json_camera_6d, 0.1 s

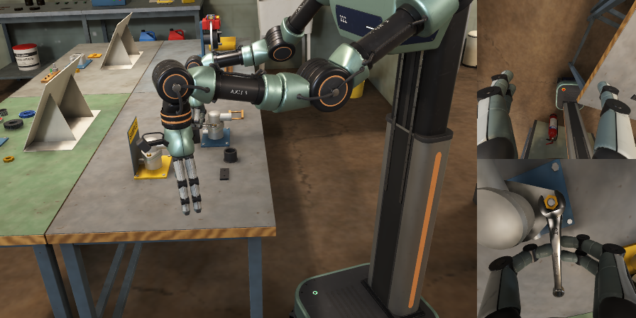R -150 -123 1719, 4 91 42, -26 42 -87, 8, tips 0 -13 129, 12 12 130, -12 12 129. L -114 62 946, 4 89 46, -30 -43 85, 126, tips 0 75 145, 12 -74 147, -12 -74 147. Base. Camera 745, -4 -89 -46
{"right": {"position": [-0.150, -0.123, 1.719], "rotation": [0.964, 0.078, -0.253, -0.262, 0.417, -0.870], "gripper": 0.008, "thumb": [0.000, -0.013, 0.129], "index": [0.012, 0.012, 0.130], "middle": [-0.012, 0.012, 0.129]}, "left": {"position": [-0.114, 0.062, 0.946], "rotation": [-0.954, 0.171, -0.244, -0.295, -0.429, 0.853], "gripper": 0.126, "thumb": [0.000, 0.075, 0.145], "index": [0.012, -0.074, 0.147], "middle": [-0.012, -0.074, 0.147]}, "base": [0.000, 0.000, 0.000]}

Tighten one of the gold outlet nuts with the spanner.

{"right": {"position": [-0.153, -0.123, 1.719], "rotation": [0.964, 0.078, -0.252, -0.262, 0.416, -0.871], "gripper": 0.000, "thumb": [0.000, -0.003, 0.123], "index": [0.012, 0.002, 0.125], "middle": [-0.012, 0.001, 0.123]}, "left": {"position": [-0.114, 0.062, 0.946], "rotation": [-0.955, 0.171, -0.244, -0.295, -0.430, 0.853], "gripper": 0.126, "thumb": [0.000, 0.075, 0.145], "index": [0.012, -0.074, 0.147], "middle": [-0.012, -0.074, 0.147]}, "base": [0.000, 0.000, -0.001]}
